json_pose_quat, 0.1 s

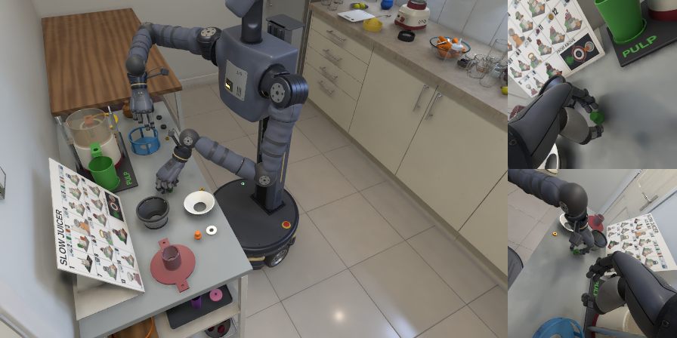R 410 -170 938, 0 0 -100, 42 91 0, 29, tips 15 24 124, 24 69 125, 6 69 125, -10 40 66, -22 39 60. L 456 21 770, 0 0 -100, -100 -4 0, 30, tips 15 -24 124, 24 -69 126, 6 -69 125, -10 -40 66, -21 -39 59. Base. Camera 778 880 1718, -47 -54 -69, -77 63 4
{"right": {"position": [0.410, -0.170, 0.938], "rotation": [0.000, 0.214, 0.977, 0.000], "gripper": 0.029, "thumb": [0.015, 0.024, 0.124], "index": [0.024, 0.069, 0.125], "middle": [0.006, 0.069, 0.125], "ring": [-0.010, 0.040, 0.066], "little": [-0.022, 0.039, 0.060]}, "left": {"position": [0.456, 0.021, 0.770], "rotation": [0.002, -0.722, 0.692, 0.002], "gripper": 0.030, "thumb": [0.015, -0.024, 0.124], "index": [0.024, -0.069, 0.126], "middle": [0.006, -0.069, 0.125], "ring": [-0.010, -0.040, 0.066], "little": [-0.021, -0.039, 0.059]}, "base": [0.000, 0.000, 0.000]}

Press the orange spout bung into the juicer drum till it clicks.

{"right": {"position": [0.410, -0.170, 0.939], "gripper": 0.030, "ring": [-0.010, 0.041, 0.065], "little": [-0.021, 0.039, 0.060]}, "left": {"position": [0.456, 0.020, 0.770], "rotation": [0.001, -0.722, 0.692, 0.001], "gripper": 0.029, "ring": [-0.010, -0.040, 0.065], "little": [-0.021, -0.040, 0.059]}}
